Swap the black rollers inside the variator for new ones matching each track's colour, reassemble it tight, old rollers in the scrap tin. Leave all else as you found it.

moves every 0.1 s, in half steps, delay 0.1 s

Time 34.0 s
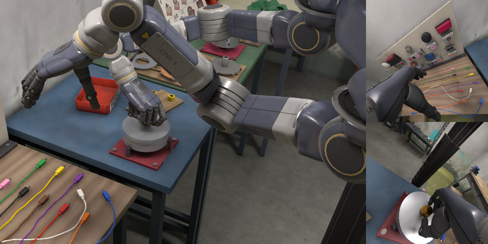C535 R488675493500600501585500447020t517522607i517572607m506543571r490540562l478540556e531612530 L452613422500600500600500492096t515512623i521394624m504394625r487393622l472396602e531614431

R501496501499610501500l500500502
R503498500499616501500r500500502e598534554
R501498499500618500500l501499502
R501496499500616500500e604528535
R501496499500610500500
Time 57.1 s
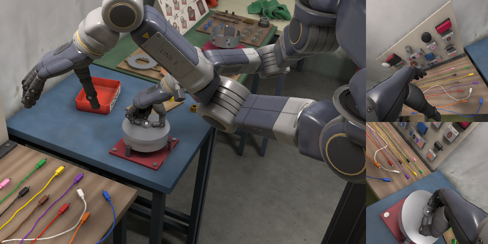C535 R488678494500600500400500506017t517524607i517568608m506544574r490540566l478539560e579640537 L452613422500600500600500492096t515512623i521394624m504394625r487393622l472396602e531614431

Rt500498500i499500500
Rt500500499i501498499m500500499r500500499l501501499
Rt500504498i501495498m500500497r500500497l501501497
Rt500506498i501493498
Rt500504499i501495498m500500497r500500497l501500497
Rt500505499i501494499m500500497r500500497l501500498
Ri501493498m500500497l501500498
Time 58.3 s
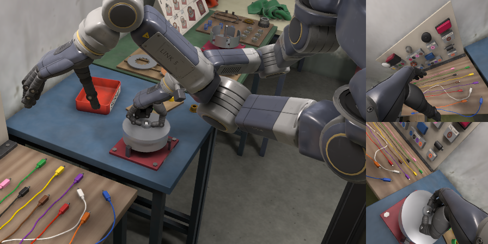C535 R488678494500600500400500506013t517526607i517566607m506544566r490540559l479540553e579640537 L452613422500600500600500492096t515512623i521394624m504394625r487393622l472396602e531614431

R501468499m500501498r500501498l500501499
R503452497
R486444503
R455442513m500500499r500501499l500501499e442464517
R423462520e428462512
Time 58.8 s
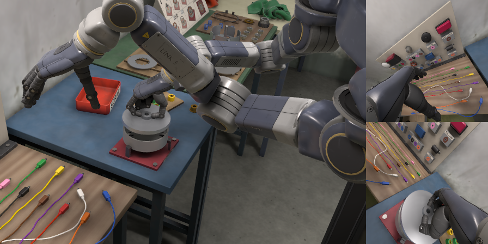C535 R487669494500600500400500507014t518526607i517566608m506545563r490542557l478541552e574637539 L452613422500600500600500492096t515512623i521394624m504394625r487393622l472396602e531614431

R399496528e426472499
R390526531e432482488
R393544531e436488481
R405562528e443496473
R419578525e451506467
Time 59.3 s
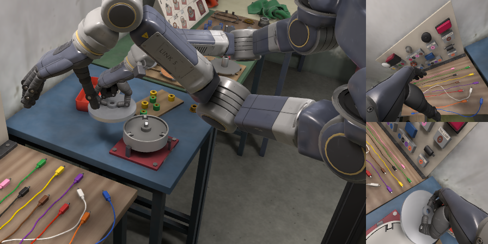C535 R461670502501600500400501506014t518526607i517566608m506545562r490542556l478542551e555630538 L451613422500600500600500492096t515512623i521394624m504394625r487393622l472396602e531614431

R441588519e465514467
R468588511e481520471
R489570503
R500548500
R503528500
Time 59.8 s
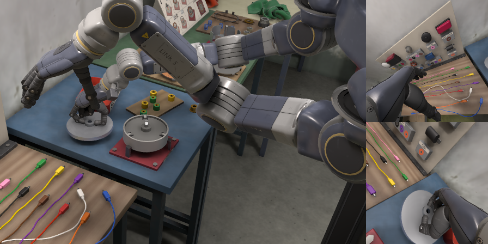C535 R446691506501600500400501506014t518526607i517566608m506545562r490542556l478542551e547633530 L452613422500600500600500492096t515512623i521394624m504394625r487393622l472396602e531614431

R504516498
R503506497t500503499i501496498
Rt500501500i500500501
R504500498t500498500i500501500
R503496500t500497500i500503500
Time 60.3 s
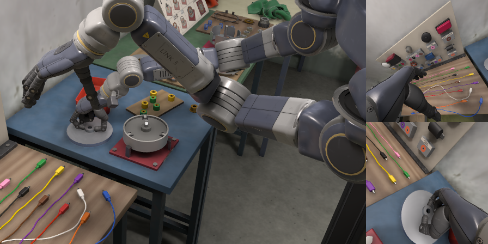C535 R446695506500600500400500506014t518526607i517566608m506545562r490542556l478542551e547635529 L452613422500600500600500492096t515512623i521394624m504394625r487393622l472396602e531614431

Rt499495501i499504500
Rt499494500i499507500m500499503r500499502l500499501
R503496497t499497500m500499507r500497503l501497503
Rt499499499m500498507r500498506l500499504
Rm500500506l500499503
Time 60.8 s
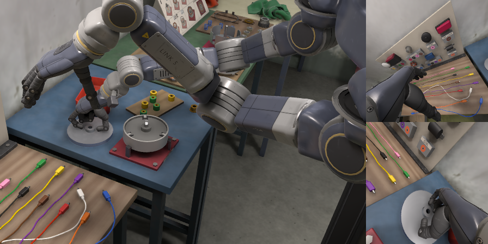C535 R446695506500600500400500506024t517520607i516574608m506543567r490540558l478540553e547635529 L452613422500600500600500492096t515512623i521394624m504394625r487393622l472396602e531614431

R501492499i500499500m500500505r500500503l501500506
R501478499r500500502
R510458495m500500503r500500502
R522438491r500500502e510484521
R543430486r500500502e523486528
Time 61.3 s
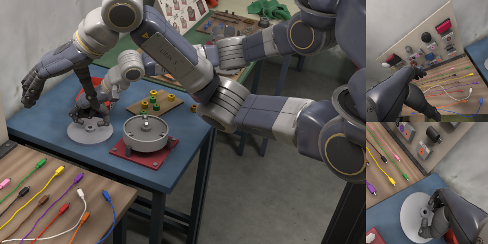C535 R447689506500600500400500506023t516520606i516573608m506543574r490540564l479540559e548634530 L452613422500600500600500492096t515512623i521394624m504394625r487393622l472396602e531614431

R572432477r500500502e543498527
R590440472e556508525
R600452468e561512520
R604462466e563516512
R607470466e564518508
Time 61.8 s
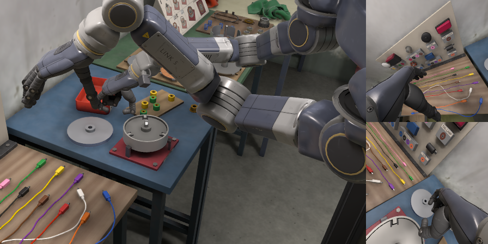C535 R469673500499600500400499507023t516520606i516573608m506543574r490540566l479540559e561634537 L452613422500600500600500492096t515512623i521394624m504394625r487393622l472396602e531614431

R595490469e562522501
R576518475e556524493
R549538483
R522540491
R504534496
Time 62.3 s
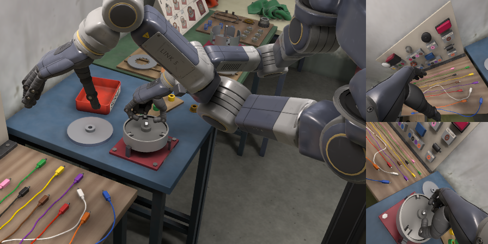C535 R489675494500600500400500507023t516520606i516573608m506543574r490540566l479540559e578640537 L452613422500600500600500492096t515512623i521394624m504394625r487393622l472396602e531614431

R500528497
R501520499
R504512496
R503506497
hold
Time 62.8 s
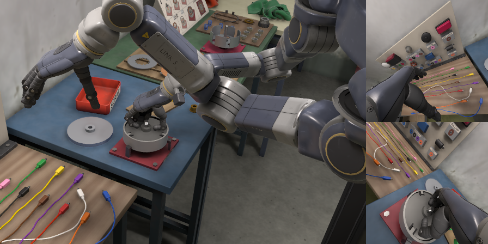C535 R488681494500600500400500507023t516520606i516573608m506543574r490540566l479540559e580643535 L452613422500600500600500492096t515512623i521394624m504394625r487393622l472396602e531614431

Ri500501500
Rt501505500i501496500
hold
hold
Rt500503500i500496501
Ri500496501
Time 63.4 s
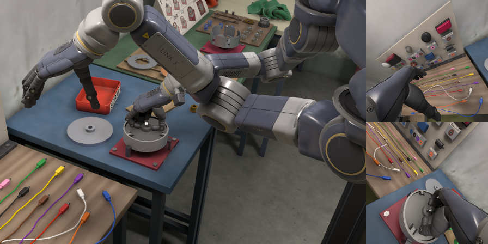C535 R488681494500600500400500506017t517524606i518569607m506543574r490540566l479540559e580643535 L452613422500600500600500492096t515512623i521394624m504394625r487393622l472396602e531614431

Rt500497500i500496501
Rt500499500i500499500
Rt500503499i500497499m500500498r500500499l500500499
Rt501507498i501495498m500500497r500500497l500500497
Rt501507497i501493497m500500497
Rt501507498i501492498m500500497r500500497
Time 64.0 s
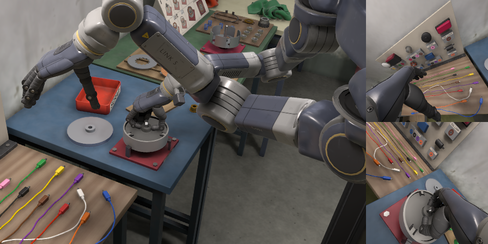C535 R488681494500600500400500506014t517525606i517566607m506543573r490540565l479540558e580643535 L452613422500600500600500492096t515512623i521394624m504394625r487393622l472396602e531614431

Rm500500497r500500497l500500498
Rt500507498m500500497l501500498
Rm500500497r500500497l501501498
Rm500500497r500500497l500501498
R501498496
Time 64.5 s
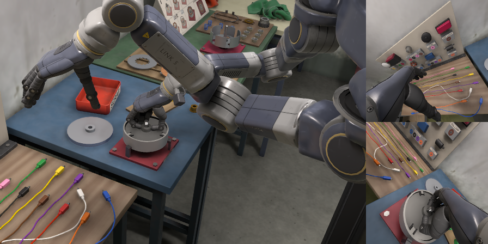C535 R488681494500600500400500506013t517526606i517566607m506544569r491540560l479540555e580643535 L452613422500600500600500492096t515512623i521394624m504394625r487393622l472396602e531614431

R501488496m500500497r499501498l500500498
R501474496
R501452496i502492496m500500497l500501498
R507440501501502501500m500500497r500501499e483478517
R528444526501506501500
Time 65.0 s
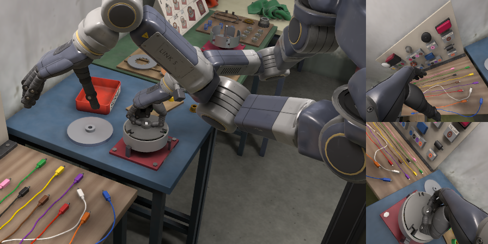C535 R488676494500600500400500506013t517527607i517566608m506544566r490541557l479541552e578641536 L451613422500600500600500492096t515512623i521394624m504394625r487393622l472396602e531614431

R552454552500510500500t501505497m500501498r500501499
R568478573500516500500t501506497r500502499
R577506581500520500500e613494491
R577528581500522500500e618492480
R570544575500522500500e605450503
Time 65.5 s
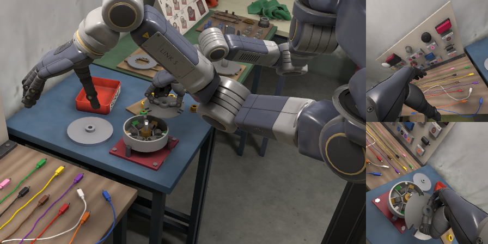C535 R502669509500600500402500518014t517527607i518566608m506545563r490543556l478542551e597638538 L452613422500600500600500492096t515512623i521394624m504394625r487393622l472396602e531614431

R557566559500522500500e569402541
R545586545501522499500e528402549
R528588526501514499500e498446531
R513574510500508500500e483484515
R506552500e482500508
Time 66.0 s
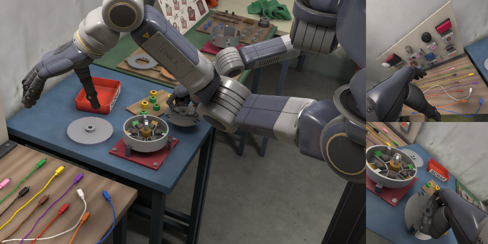C535 R516688524500600500407500536014t517527607i518566608m506545563r490543556l478542551e612621543 L452613422500600500600500492096t515512623i521394624m504394625r487393622l472396602e531614431

R503530497e486502506
R503516497e487496507
R501508499t500505498i500494497e487492507
Rt500502499i500498499e488488510
Rt500499500i500501500
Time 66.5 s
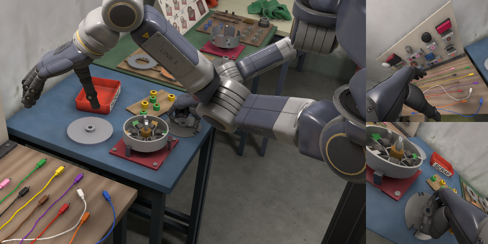C535 R516697524500600500407500537014t517527607i518566608m506545563r490543556l478542551e609620545 L452613422500600500600500492096t515512623i521394624m504394625r487393622l472396602e531614431

R501498499t500497500i501502500e488486510
R501494499t500496501i500503501e485480513
R501484499t500495501i500504500
R503472497t499496500i499506500m500499505r500498504l500500503
R503464497i499504499m500499506r500499504l500499503
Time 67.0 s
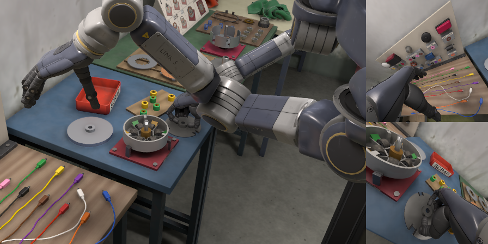C535 R516696524500600500407500538020t517523607i518570608m506545563r490543556l478542551e607616548 L452613422500600500600500492096t515512623i521394624m504394625r487393622l472396602e531614431

R503466497i499502500m500500506r500498507l501498506
R501478499m500500506l500499503
R501492499m500500505r500500503l500500503
Rm500499504r500500502l500500502
Rr500500502
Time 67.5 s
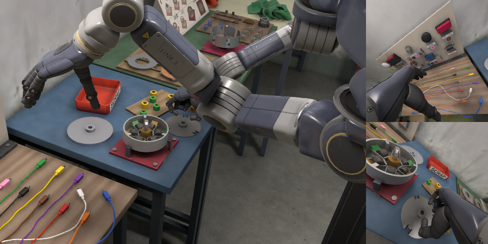C535 R516690524500600500407500538024t516520607i517574608m506544572r490541563l478540557e607612549 L452613422500600500600500492096t515512623i521394624m504394625r487393622l472396602e531614431

Rm500500501
Rt501498504i499503506l500500501
Rt502490513i498513514
Rt501479516i498525515l500499501
Rt501472511i500526508r500500501
Rt500478504i501516502
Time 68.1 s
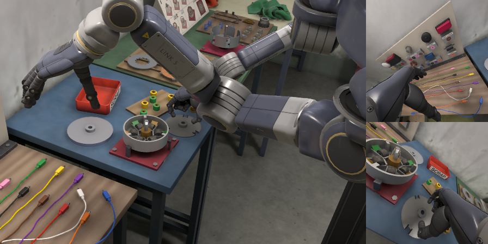C535 R517690524500600500407500538041t518510619i514588622m506544574r490541565l478540559e607612549 L452613422500600500600500492096t515512623i521394624m504394625r487393622l472396602e531614431

Rt499489500i501507499l501500500
Rt497496499i500502500
hold
hold
hold
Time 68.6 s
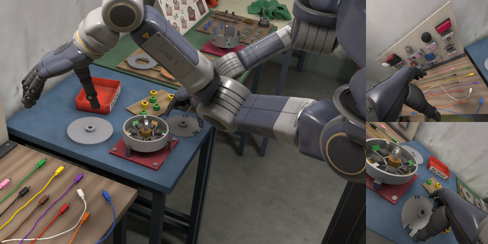C535 R517690524500600500407500538072t516488623i515606623m506544574r490541566l479539559e607612549 L452613422500600500600500492096t515512623i521394624m504394625r487393622l472396602e531614431

hold
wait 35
R501484499
R501472499t500510501i500496501
R500472497t500518502i500489502
R497478494i500489501
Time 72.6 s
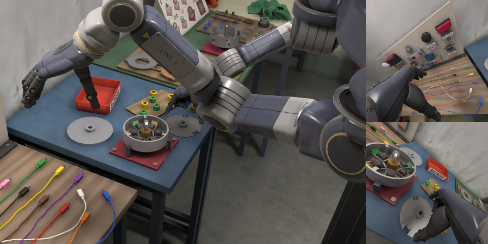C535 R517686524500600500407500538065t515493624i515603625m506544574r490541566l479539559e607610550 L452613422500600500600500492096t515512623i521394624m504394625r487393622l472396602e531614431

R494480492t500513500i500486500
R493480490t500511500i500489500
R488480486t500511500i500488500
R487482482t500512500i500487500e473498508
R483484481t500510500i500488500e469498509
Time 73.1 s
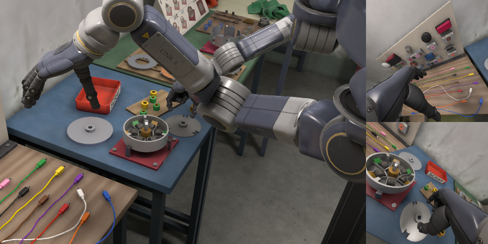C535 R514681522500600500407500538034t515514625i515582625m506544574r490541566l479539559e604608551 L452613422500600500600500492096t515512623i521394624m504394625r487393622l472396602e531614431

R481484479t500508500i500488500
R480484478t500498500i500499500
R481486476t500503499i500494499m500500499r500500499l500500499
R480488478t500502500i500496500m500500501r499500500l500500501
R478488477t500504500l500500501
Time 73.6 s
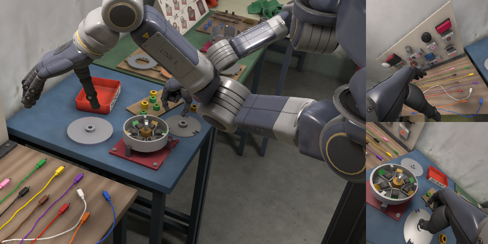C535 R508677516500600500407500538020t515522624i515570625m506544574r490541566l479539559e596609553 L452613422500600500600500492096t515512623i521394624m504394625r487393622l472396602e531614431

R478486477500502500500t500504500m500500501
R480488475t500505499i500495499m500500499l500500499
R478488477t500502500i500499500m500500499r501500500
R480488478t500504499i500495499r501500499
R480488478t500499500i500502500m500500501r501500500e459500500
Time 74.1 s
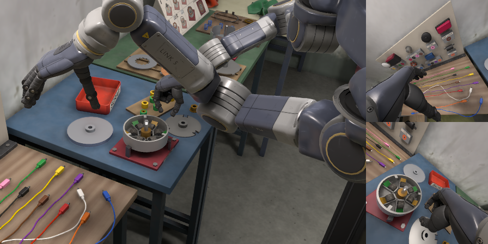C535 R502674511500600500408500539012t515527624i516566625m506543574r490540566l478539559e586612553 L452613422500600500600500492096t515512623i521394624m504394625r487393622l472396602e531614431

R478486477l500500501
R480488478
R480490478r499500500
R482492478
R484496479
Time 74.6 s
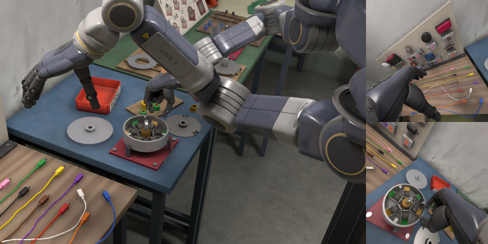C535 R495672505500600500408500538014t515527624i516567625m506543575r490540566l478539560e575612552 L452613422500600500600500492096t515512623i521394624m504394625r487393622l472396602e531614431

R485500481
R487504485
R491510489
R496516493
R500522497
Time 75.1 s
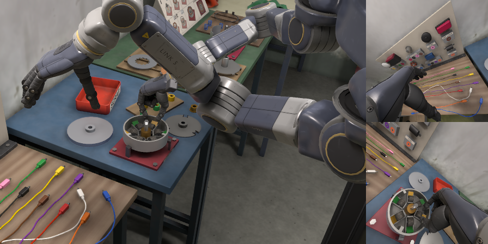C535 R492673501500600500408500539014t515527624i516567625m506543575r490540566l478539560e569615550 L452613422500600500600500492096t515512623i521394624m504394625r487393622l472396602e531614431

R501528499e498510496
R503526497e497506497
R503518497e498508496
R501512499
R501508499t500502500i500498500
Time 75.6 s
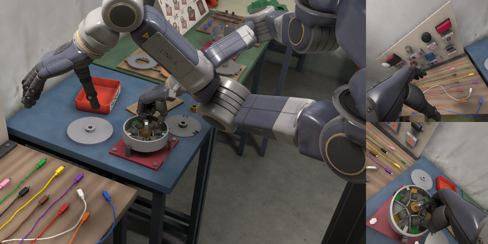C535 R492680501500600500408500539014t515527624i516567625m506543575r490540566l478539560e569617549 L452613422500600500600500492096t515512623i521394624m504394625r487393622l472396602e531614431

R501506499t500503500m500500499l501500499
R503506497t500502500l501500500
Rt500503500i500497500l500500499
Rt501508498i501491498m500500497r500500498l500500498
Rt500501500i500499500m500500501r501500500l500500499
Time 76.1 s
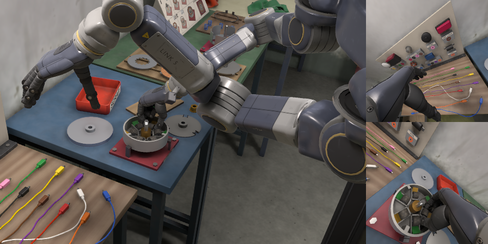C535 R492682501500600500408500538009t515530624i516565625m506543574r490540566l479539559e569619549 L452613422500600500600500492096t515512623i521394624m504394625r487393622l472396602e531614431

R501498499t500504499i500496499m500500499r500500499
Rm500500498r500500498l501500499
R501498499t500505499i500495499l501501498
R501494499m500500497r500500497
R501488499t500505499r500501498l500501498
